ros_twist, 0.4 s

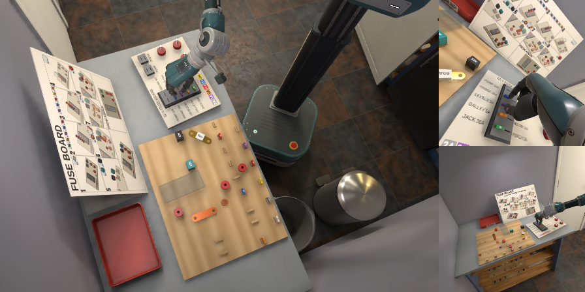R 379 -437 60, 4 -5 -100, 69 -72 6, 6, tips 15 32 124, 16 62 125, 6 44 74, -10 41 66, -21 39 59. Base. Camera 839 -220 1045, -32 -3 -95, -33 94 8

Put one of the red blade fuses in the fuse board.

twist: {linear: {x: 0.000, y: 0.001, z: 0.028}, angular: {x: 0.00, y: 0.00, z: 0.00}}
gripper: {position: 0.006}
thumb: {thumb_x: 0.000, thumb_y: 0.000, thumb_z: 0.000}
index: {index_x: 0.000, index_y: 0.000, index_z: 0.000}
middle: {middle_x: 0.000, middle_y: 0.000, middle_z: 0.000}
ring: {ring_x: 0.000, ring_y: 0.000, ring_z: 0.000}
little: {little_x: 0.000, little_y: 0.000, little_z: 0.000}
cmd_vel: {linear: {x: 0.000, y: 0.000}, angular: {z: 0.000}}
